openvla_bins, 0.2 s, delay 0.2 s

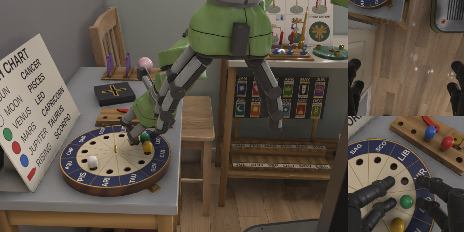R -75 35 820, -35 49 80, 80 -29 53, 29, tips 18 -23 146, 18 23 146, -18 23 147, -18 -23 147. L 57 0 463, -6 85 52, 99 -1 13, 126, tips 18 74 147, 18 -74 147, -18 -74 147, -18 74 147. Camera 474, 0 -88 -47

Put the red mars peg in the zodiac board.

128 112 121 127 125 126 61 128 128 128 128 128 128 128 128 128 128 128 128 128 128 128 128 128 128 255 128 128 128 128 128 128 128 128 128 128 128 128
